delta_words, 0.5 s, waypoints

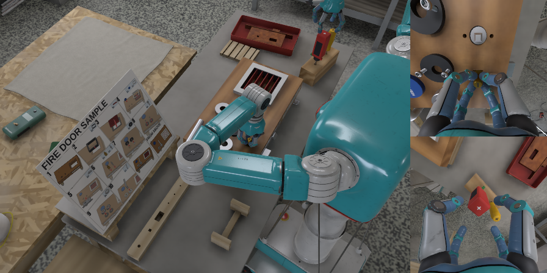R 448 961 1234, 0 100 -1, 65 1 76, 73, tips 0 -43 123, 43 0 123, 0 43 123, -43 0 123. L 143 1102 801, -1 100 0, 96 1 27, 10, tips 0 11 123, 12 0 122, 0 -13 124, -11 0 123. Base. Camera 1229, -1 80 60, 100 1 0

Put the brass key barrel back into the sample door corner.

R down 74 near 2 tipaway 0 close 5t500502500i498500500m500498500r502500500 L up 1 open 10t500506500i506500499m500494499r494500500 B500500500
